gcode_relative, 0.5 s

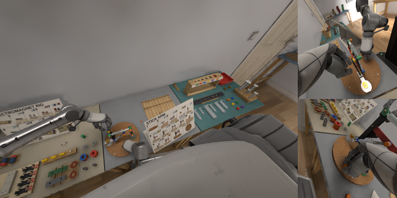R 322 38 36, 0 0 -100, 80 60 0, 6, tips 16 38 134, 26 62 135, 7 59 135, -11 44 65. L 467 130 214, -21 1 -98, 6 100 0, 11, tips 16 -37 134, 25 -64 136, 7 -64 135, -11 -65 131. Base. Head -24 52. Camera 123 -29 856, 56 -25 -79, -41 -91 0

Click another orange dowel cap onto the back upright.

T1 G91 G1 X-1.2 Y0.2 Z21.3 A0.0 B0.0 C0.0 S0.0
T1 M100 (ring) 0.0 1.8 -3.8
T2 G91 G1 X0.0 Y0.0 Z0.0 A0.0 B0.0 C0.0 S11.0
